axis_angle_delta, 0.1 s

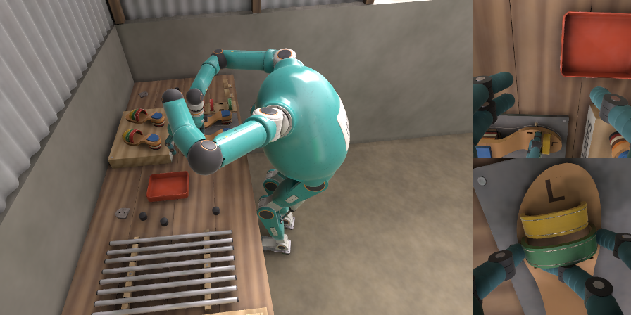R 434 50 49, 3 1 -100, 19 -98 -1, 38, tips 0 -34 145, 12 48 147, -12 -6 143. L 385 294 200, -1 0 -100, 95 32 -1, 73, tips 0 46 145, 12 -44 146, -12 -44 147. Base. Camera -45 1010 956, 21 -67 -71, -97 -25 -4

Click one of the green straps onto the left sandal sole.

right position: 0.0 0.0 -0.1; rotation: -0.12 0.18 0.98 0.1; gripper: 2.3; thumb: 0.0 1.6 -0.4; index: 0.0 -2.0 -0.2; middle: 0.0 -0.5 -0.3
left position: 0.0 0.0 0.0; gripper: 7.3; thumb: 0.0 0.0 0.0; index: 0.0 0.0 0.0; middle: 0.0 0.0 0.0
base: 0.0 0.0 0.0
